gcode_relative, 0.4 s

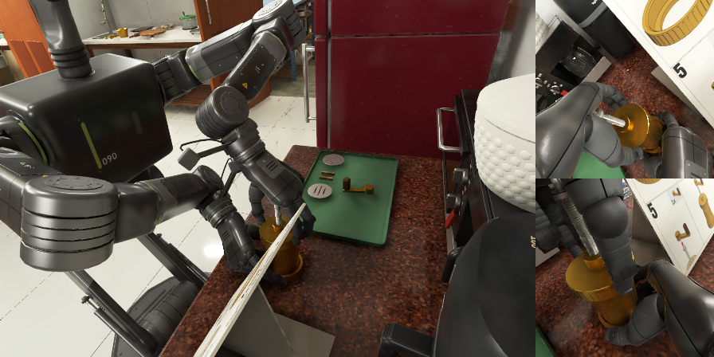R 489 -7 16, 66 36 -65, 48 -88 0, 46, tips 16 4 125, 15 87 125, 6 45 62, -10 43 56, -22 42 51. L 491 -3 108, 0 1 -100, -100 8 0, 66, tips 15 -7 124, 24 -89 125, 6 -89 125, -11 -42 56, -22 -42 51. Base. Camera 736 -359 513, -48 67 -57, 85 52 -10

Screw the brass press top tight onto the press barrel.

T1 G91 G1 X0.2 Y0.5 Z-0.1 A0.0 B0.0 C0.0 S31.4
T2 G91 G1 X0.1 Y0.0 Z-1.4 A-0.4 B-0.1 C-38.1 S51.6
